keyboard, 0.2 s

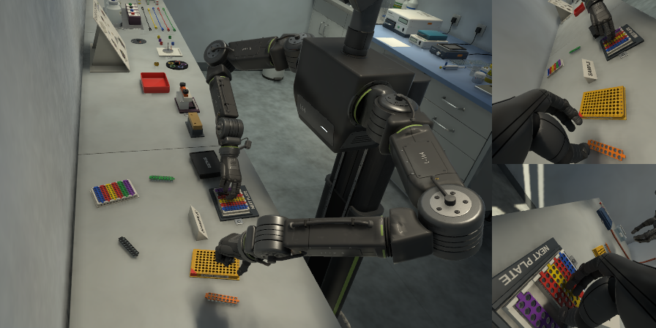R 38 773 959, -18 98 -9, 36 -2 -93, 22, tips 12 22 104, 20 57 105, 5 57 105, -8 35 53, -18 33 48. L 57 681 590, 0 100 0, 67 0 -74, 24, tips 12 -21 104, 20 -57 105, 5 -58 105, -8 -34 56, -18 -33 50. Base. Camera 810, 7 56 82, 99 -12 0

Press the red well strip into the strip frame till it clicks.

L> x1
